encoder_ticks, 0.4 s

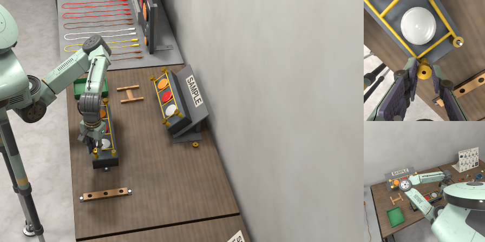R joints -11 112 69 130 -120 -91 -154, 380 -285 105, 0 0 -100, 51 -86 0, 24. Torso joints 614. Base. Camera -49 -1414 1423, 43 58 -70, 83 -55 6
1925,3318,2831,3531,680,1013,292,24,614,0,0,2048

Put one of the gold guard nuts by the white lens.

1938,3286,2825,3534,700,986,417,16,614,0,0,2048
